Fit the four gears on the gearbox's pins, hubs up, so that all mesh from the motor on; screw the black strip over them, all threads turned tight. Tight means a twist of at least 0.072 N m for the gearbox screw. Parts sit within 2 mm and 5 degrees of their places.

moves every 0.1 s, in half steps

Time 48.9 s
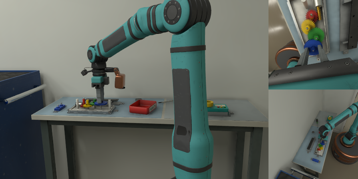C512 R457579550500600500516500599032

R499468508502500500518
R497454533
R496450563
R492460599
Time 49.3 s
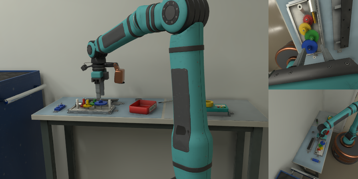C512 R456573556501600500516500599050

R490474623
R488490634
R490506635
R489526621500500502500
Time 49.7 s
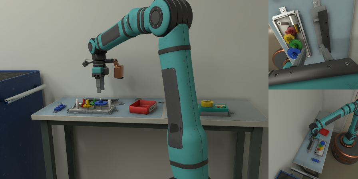C512 R454571577501600500516500599050

R493544603
R495556570
R499560541
R499550518
